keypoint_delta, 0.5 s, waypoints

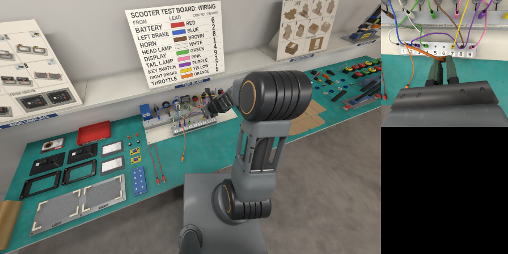R 92 578 516, -28 84 46, 85 -1 53, 12. Base. Head 0 55. Camera 1559, 0 82 57, 100 0 0

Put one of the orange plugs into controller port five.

R455564493509493516490494502 E499500
